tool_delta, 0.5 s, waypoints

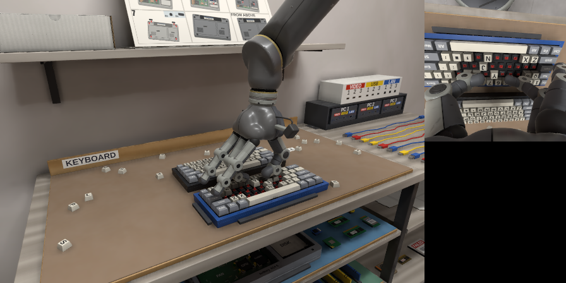R 94 302 564, -6 100 -6, -88 -8 -46, 38, tips 0 -33 159, 30 119 162, 0 28 160, -30 118 162. Base. Camera 352, -1 35 94, 100 2 0

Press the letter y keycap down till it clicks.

R500501496500498501505t500498499i500505495m500503500r500506495 B500500500
